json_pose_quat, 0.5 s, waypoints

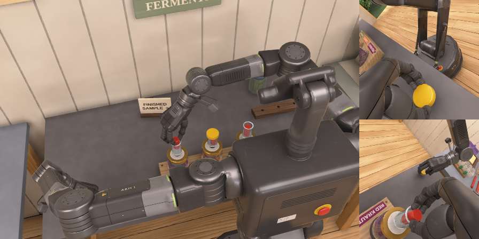R 292 253 221, -1 2 -100, -38 93 2, 15, tips 14 31 124, 24 61 126, 6 62 126, -10 43 56, -22 42 51. L 207 589 31, 0 0 -100, 38 92 0, 35, tips 15 -22 124, 24 -72 125, 6 -71 125, -9 -40 59, -21 -39 53. Base. Camera -424 368 1134, 65 -12 -75, -24 -97 -5
{"right": {"position": [0.292, 0.253, 0.221], "rotation": [0.002, 0.192, -0.981, -0.011], "gripper": 0.015, "thumb": [0.014, 0.031, 0.124], "index": [0.024, 0.061, 0.126], "middle": [0.006, 0.062, 0.126], "ring": [-0.010, 0.043, 0.056], "little": [-0.022, 0.042, 0.051]}, "left": {"position": [0.207, 0.589, 0.031], "rotation": [0.001, -0.194, -0.981, 0.001], "gripper": 0.035, "thumb": [0.015, -0.022, 0.124], "index": [0.024, -0.072, 0.125], "middle": [0.006, -0.071, 0.125], "ring": [-0.009, -0.040, 0.059], "little": [-0.021, -0.039, 0.053]}, "base": [0.000, 0.000, 0.000]}

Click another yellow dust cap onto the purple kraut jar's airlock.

{"right": {"position": [0.295, 0.248, 0.231], "gripper": 0.029, "thumb": [0.014, 0.025, 0.124], "index": [0.024, 0.068, 0.126], "middle": [0.006, 0.068, 0.125], "ring": [-0.010, 0.041, 0.060], "little": [-0.022, 0.041, 0.055]}, "left": {"position": [0.227, 0.507, 0.117], "rotation": [0.001, -0.195, -0.981, 0.001], "gripper": 0.021, "thumb": [0.016, -0.042, 0.119], "index": [0.023, -0.061, 0.122], "middle": [0.006, -0.060, 0.121], "ring": [-0.010, -0.041, 0.057], "little": [-0.021, -0.041, 0.051]}}
